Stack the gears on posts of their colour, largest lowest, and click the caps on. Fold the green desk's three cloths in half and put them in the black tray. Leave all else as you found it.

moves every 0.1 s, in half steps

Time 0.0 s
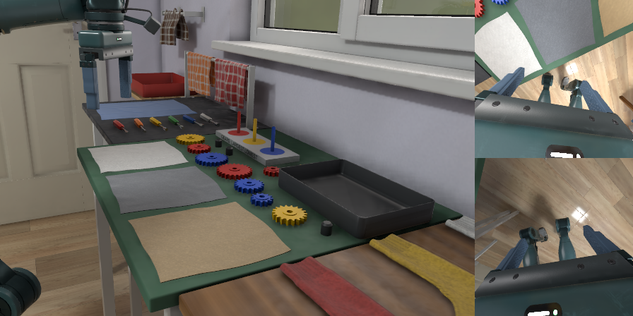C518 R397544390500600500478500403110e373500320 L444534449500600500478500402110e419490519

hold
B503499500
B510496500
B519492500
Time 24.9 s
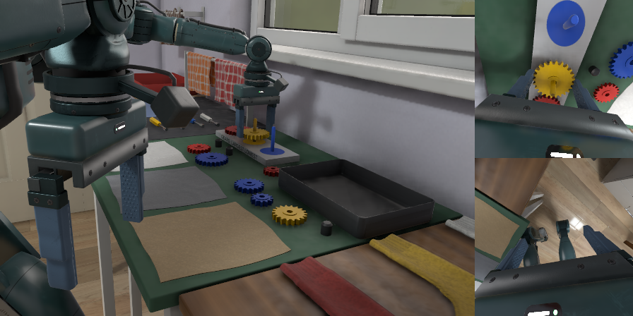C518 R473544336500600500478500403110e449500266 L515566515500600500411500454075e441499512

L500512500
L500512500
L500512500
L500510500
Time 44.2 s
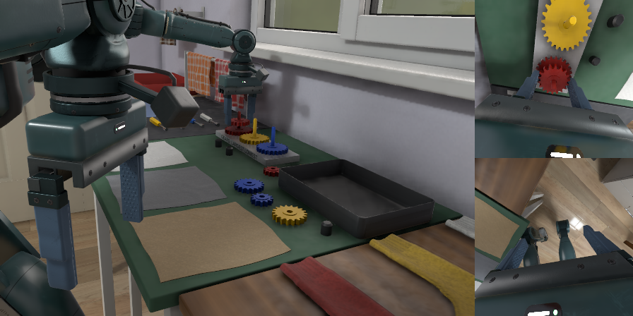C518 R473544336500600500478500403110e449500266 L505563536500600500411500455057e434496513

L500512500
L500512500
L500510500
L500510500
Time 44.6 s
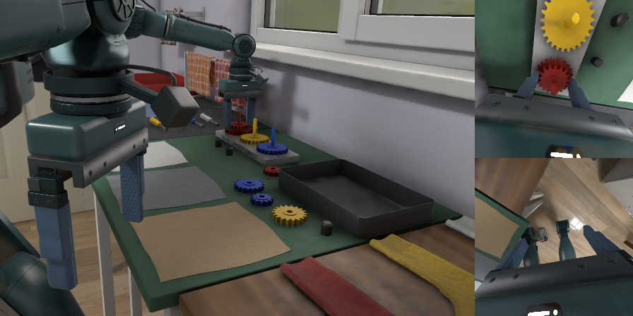C518 R473544336500600500478500403110e449500266 L505566536500600500411500455057e435496513

L500508500
L500508500
L500500500
hold
hold
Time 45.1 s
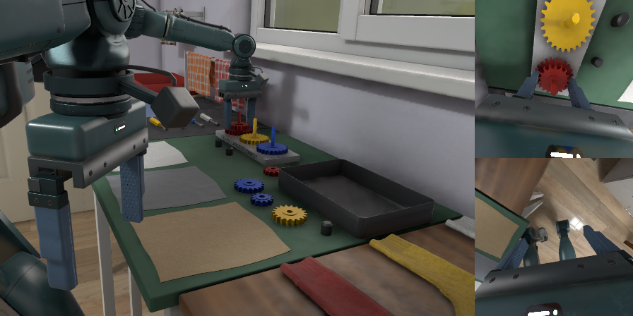C518 R473545337500600500478500403110e449500266 L505566536500600500411500455057e435496513

hold
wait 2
L500500500500500500514
hold
hold
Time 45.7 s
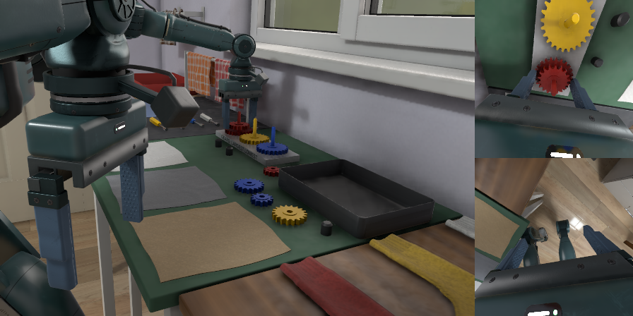C518 R473544336500600500478500403110e449500266 L504566536500600500411500455071e435496513

hold
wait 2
L500492500
L500482500
L500468500
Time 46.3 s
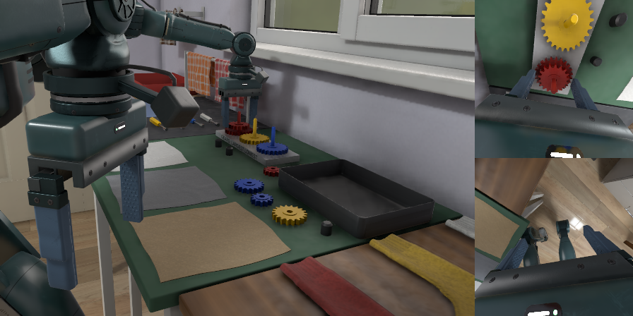C518 R473544337500600500478500403110e449500266 L504565536500600500411500455071e435496513

L501454499
L501440493
L499436483
L502454453
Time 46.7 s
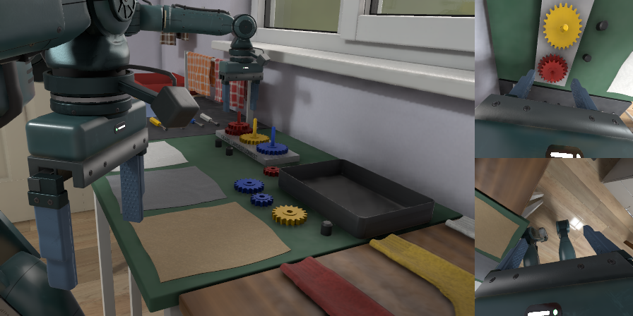C518 R473544336500600500478500403110e449500266 L505552534500600500411500455071e433495513

L505480423
L507496409500496500500
L507502406500492500500
L505504408500488500500
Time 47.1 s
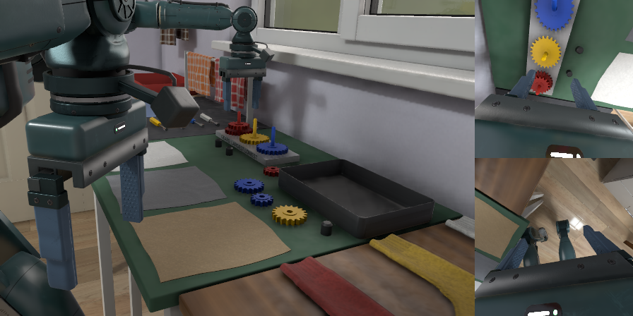C518 R473544336500600500478500403110e449500266 L506550516500600500412500452071e431494513

L505504405500486500500
L507502406500484500500
L507502406497484500500
L507504406497486500500
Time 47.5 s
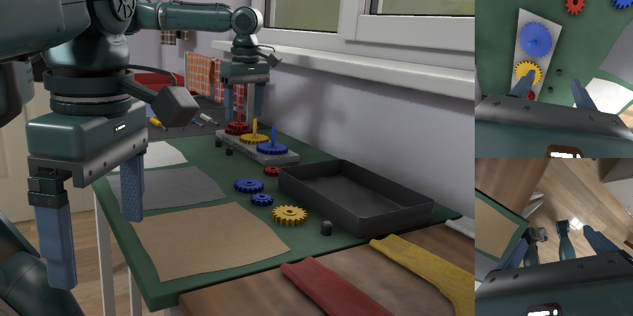C518 R473544336500600500478500403110e449500266 L507550496500600500418501442071e434495513

L505504408500486500500
L507504406500484500500
L507502406499484501500
L507502406497484500500
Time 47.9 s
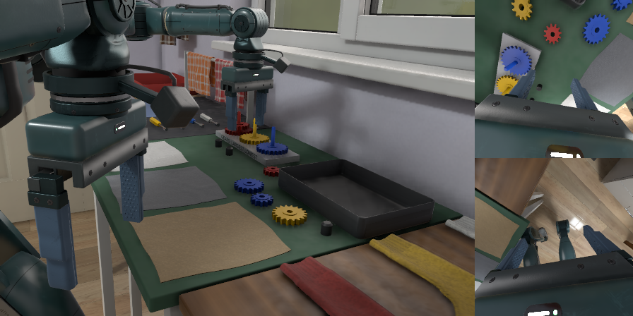C518 R473544337500600500478500403110e449500266 L509551476500600501425500434071e443498511

L507504406499486499500
L507506409500488500500
L505510411500492500500e562520476
L506530419500496500500
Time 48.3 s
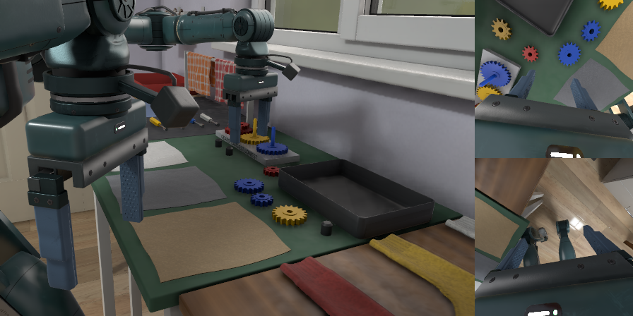C518 R473544336500600500478500403110e449500266 L510553456500600500431501427071e456503507

L505552435
L502568462
L501570484
L500562497
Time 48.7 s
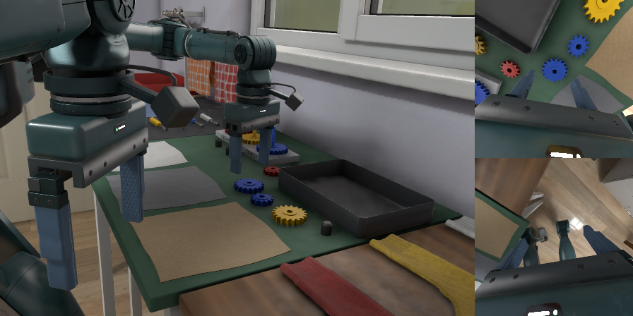C518 R473544336500600500478500403110e449500266 L511564446500600501432501427071e462508503

L500550500
L500534500
L500522500
L500510500
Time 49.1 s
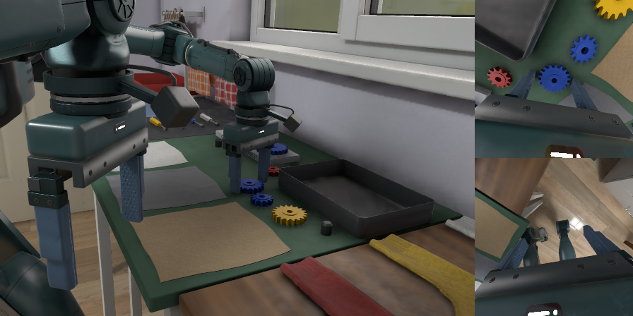C518 R473544336500600500478500403110e449500266 L511574446500600501432501427071e462510503

hold
hold
L500502500
L500502500500500500474
L500502500
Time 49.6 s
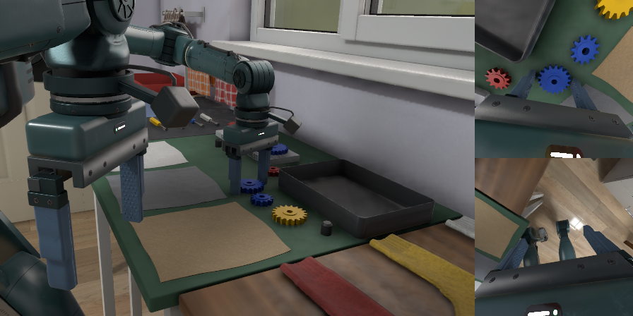C518 R473544336500600500478500403110e449500266 L511574446500600501432501427070e462510503

hold
hold
hold
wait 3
L500494500
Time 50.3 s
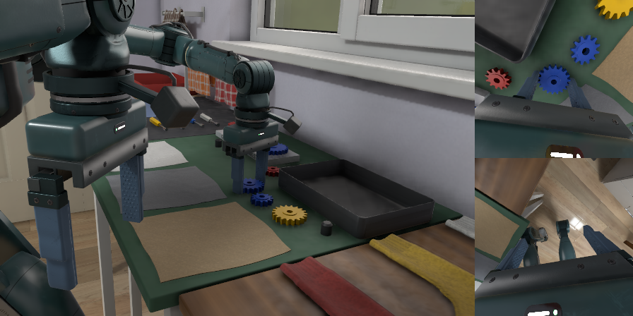C518 R473544336500600500478500403110e449500266 L511574446500600501432501427056e462510503

L500484500
L501468501
L501456501
L499442501
